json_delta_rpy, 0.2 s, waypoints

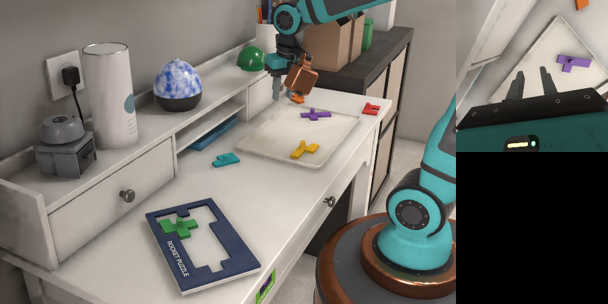R 471 -86 85, 12 -8 -99, -62 -78 -1, 32. Camera 18 1093 558, 42 -78 -46, -89 -46 -1

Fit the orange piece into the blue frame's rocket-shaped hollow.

{"arm": {"position": {"x": 4.4, "y": -70.9, "z": -0.1}, "rotation": {"roll": -1.6, "pitch": -0.7, "yaw": -4.0}}}
